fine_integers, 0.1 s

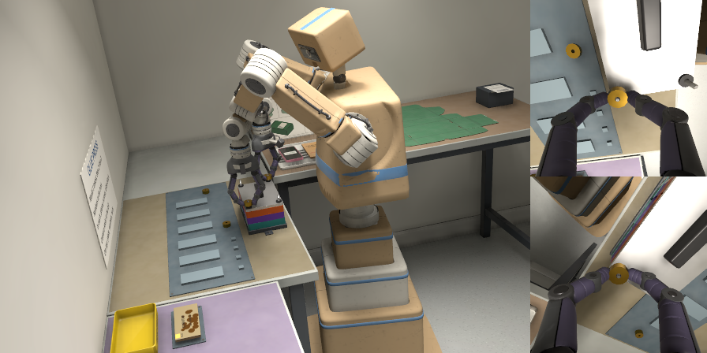R 280 -63 103, 1 0 -100, 73 68 0, 18, tips 0 -18 145, 0 17 146. L 339 119 103, 0 0 -100, -100 -4 0, 19, tips 0 17 146, 0 -19 145. Base. Camera 198 1623 810, 5 -92 -39, -99 0 -12
28048,-6325,10276,12476,28768,15,1828,0,-1768,14539,0,1720,14618,33948,11903,10255,22603,-21786,17,1940,0,1717,14556,0,-1884,14544,0,0,0

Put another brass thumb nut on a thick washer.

28019,-6308,10163,12431,28844,-19,350,0,-839,14200,0,276,14104,33955,11896,10170,22643,-21740,20,478,0,851,14246,0,-640,14129,5,5,6
